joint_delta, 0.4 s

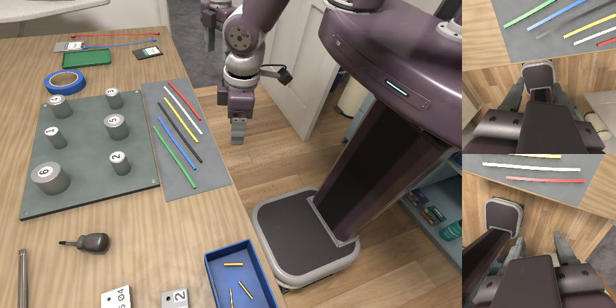R joints 32 24 30 112 1 14 -58, 326 -353 964, -1 1 -100, 44 -90 -1, 58. L joints -40 43 25 88 0 25 20, 375 -75 922, -1 1 -100, -34 -94 -1, 58. Torso joints 810. Base. Camera 555 296 1317, -27 -59 -76, -93 35 6

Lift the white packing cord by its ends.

R479671446296494583188481 L476630441344509581255481
